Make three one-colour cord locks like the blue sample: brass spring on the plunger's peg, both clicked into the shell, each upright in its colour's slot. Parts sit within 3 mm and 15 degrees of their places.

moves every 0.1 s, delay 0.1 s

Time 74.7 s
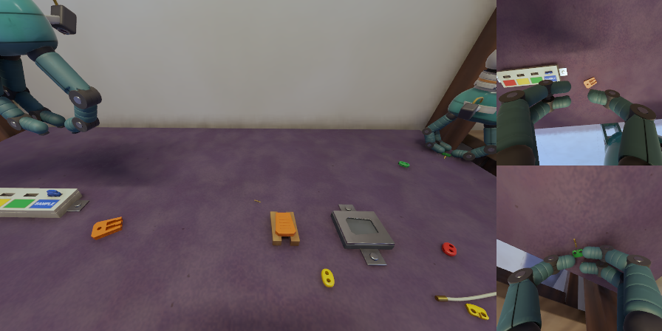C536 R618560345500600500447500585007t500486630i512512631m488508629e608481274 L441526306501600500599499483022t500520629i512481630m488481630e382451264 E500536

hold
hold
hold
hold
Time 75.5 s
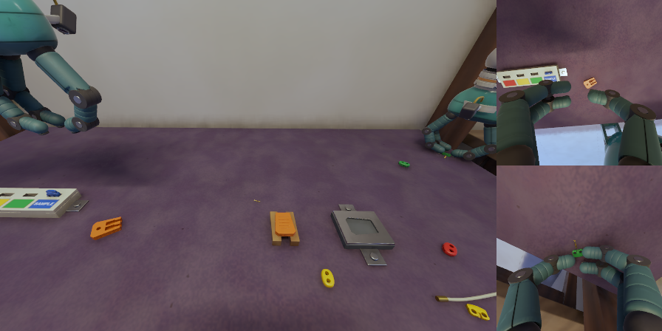C536 R618560345500600500444500583007t500486630i512512631m488508629e609481274 L441526306500600500599500483022t500520629i512481630m488481630e382451264 E500536

R499500499
R499500499
hold
hold
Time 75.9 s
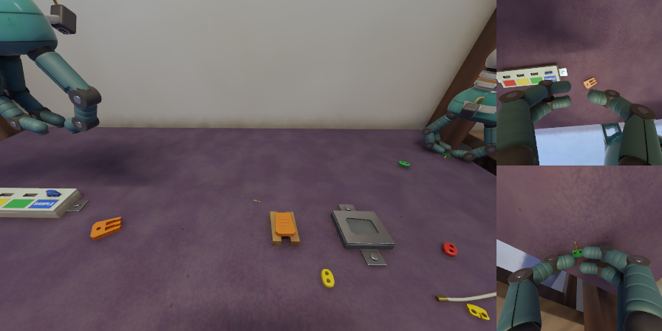C536 R617560344500600500444500583007t500486630i512512631m488508629e610480273 L441526306500600500599500483022t500520629i512481630m488481630e382451264 E500536

hold
R500500501
R501500502
R501500501
hold
R500500499
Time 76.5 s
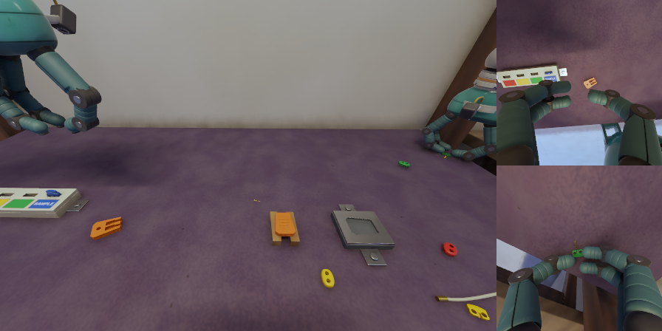C536 R617560344500600500444500583007t500486630i512512631m488508629e609481273 L441526306500600500599500483022t500520629i512481630m488481630e382451264 E500536

R499500498
hold
R499500499
hold
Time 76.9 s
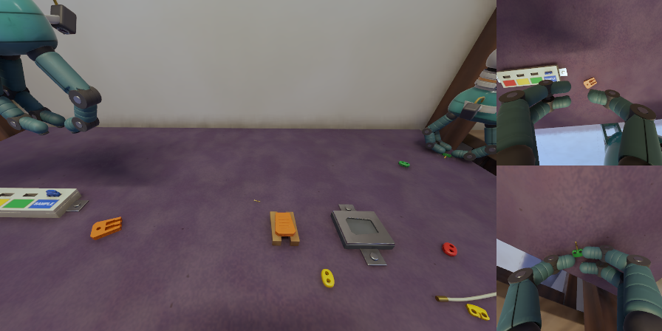C536 R617559344500600500444500583007t500486630i512512631m488508629e610480273 L441526306500600500599500483022t500520629i512481630m488481630e382451264 E500536

hold
hold
Rt500502499i500497498
Rt500501500i500499500
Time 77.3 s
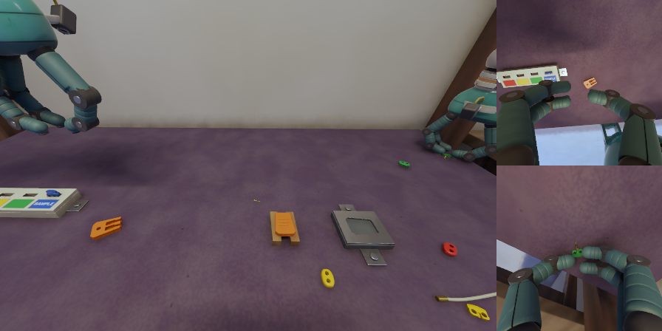C536 R617559344500600500444500583007t500486630i512512631m488508629e610480273 L441526306500600500599500483022t500520629i512481630m488481630e382451264 E500536

Rt500498500i500502500m500502500
Rt500497500i500503500m500503500
Rt500495500i500505500m500505500
Rt500492500i500509500m500512501
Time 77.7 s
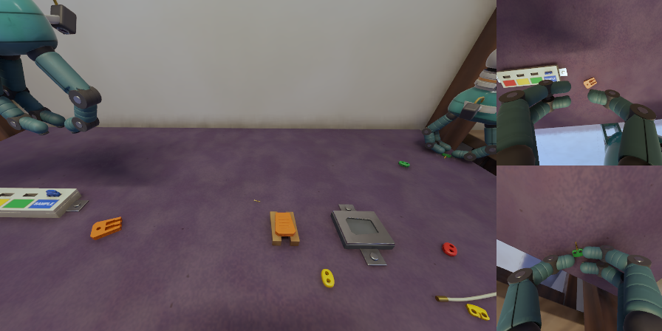C536 R617559344500600500444500583010t500484630i512513631m488509629e610480273 L441526306500600500599500483022t500520629i512481630m488481630e382451264 E500536

hold
Rt500496499
hold
Rm500502500
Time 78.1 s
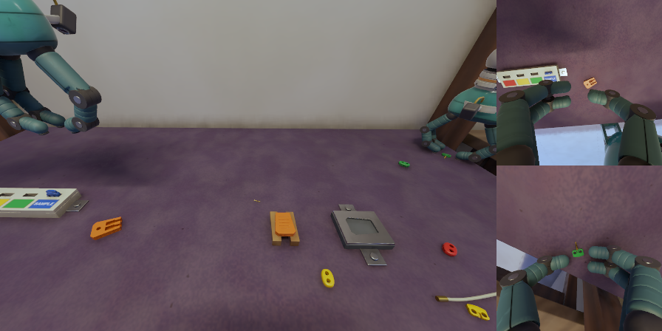C536 R617559344500600500444500583026t500477630i512521631m488520630e610480273 L441526306500600500599500483022t500520629i512481630m488481630e382451264 E500536

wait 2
R500499500
R500497500
R500494500
R500493500
